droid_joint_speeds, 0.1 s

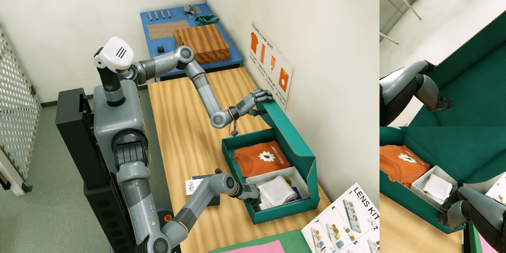R joints -3 63 -32 127 12 -57 60, 490 -263 75, 7 0 -100, 100 -2 7, 0, tips 17 39 123, 24 53 125, 6 55 124, -13 55 121. L joints 85 41 -109 100 -28 -91 128, 662 7 337, 96 2 -29, -29 -1 -96, 51, tips 16 -14 123, 27 -81 124, 6 -81 125, -16 -81 122. Torso joints 696. Base. Camera 150 -935 1214, 12 71 -69, 97 -23 -6

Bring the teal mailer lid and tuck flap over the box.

[0.00, 0.00, 0.00, 0.00, 0.00, 0.00, 0.00, 1.00, 0.000, 0.000, 0.000, 0.000, 0.000, 0.000, 0.000, 0.000, 0.000, 0.000, 0.000, 0.000, -0.03, 0.00, 0.01, 0.08, -0.03, -0.08, -0.04, 0.47, 0.000, 0.000, 0.000, 0.000, 0.000, 0.000, 0.000, 0.000, 0.000, 0.000, 0.000, 0.000, 0.000, 0.000, 0.000, 0.00]
